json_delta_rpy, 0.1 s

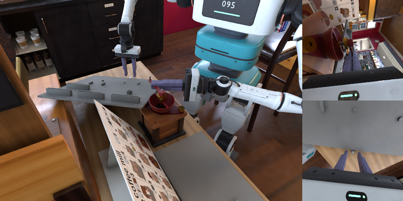R 274 -429 817, 0 0 -100, 43 -90 0, 40. L 442 -120 980, 57 -82 -1, 0 -1 100, 4. Base. Camera 932 274 1455, -57 -48 -66, -63 78 -3

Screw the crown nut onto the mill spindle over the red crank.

{"right": {"position": {"x": 0.0, "y": 0.0, "z": -4.0}}}
